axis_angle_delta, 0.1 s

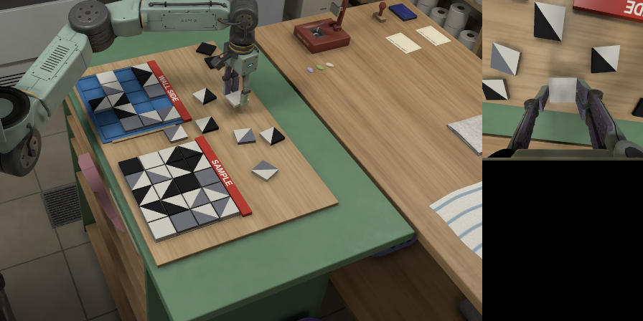R 827 102 64, 1 0 -100, -15 99 0, 47. Base. Camera 192 -1008 1081, 37 61 -70, 89 -45 8

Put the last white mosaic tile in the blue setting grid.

position: -4.5 0.5 0.7; rotation: -0.09 0.38 -0.92 1.5; gripper: 4.2
base: 0.0 0.0 0.0
